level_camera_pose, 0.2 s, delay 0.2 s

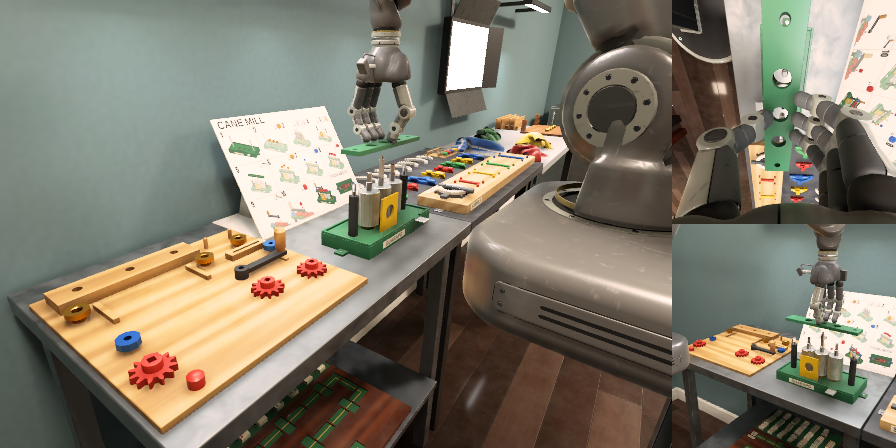R 103 140 909, 0 100 -1, -80 1 60, 23, tips 0 -27 176, 30 21 178, 0 20 178, -30 19 179. Base. Camera 384, 0 37 93, 100 0 0
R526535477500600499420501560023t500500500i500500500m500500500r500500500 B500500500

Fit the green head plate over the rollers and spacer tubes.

R526538478500600500420500560009t500526489i500489496m500488496r500486495
